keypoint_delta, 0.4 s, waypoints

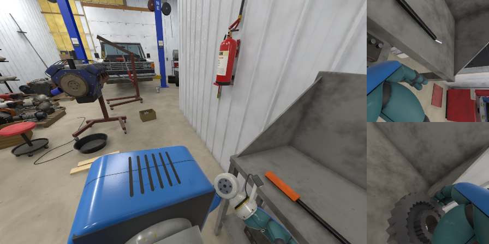R 468 283 -173, 3 100 -4, 94 -2 34, 96, tips 15 -13 122, 22 114 118, 4 113 122. L 250 393 63, 12 -12 -99, -76 -64 -2, 96, tips 15 12 123, 21 -106 124, 4 -106 125. Base. Head 70 28. Camera 1379, 0 47 88, 100 0 0

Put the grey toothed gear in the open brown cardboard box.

R499495503500499499499500502t499536503i498472507m501479503 L498501503500499500501498499 B503532548
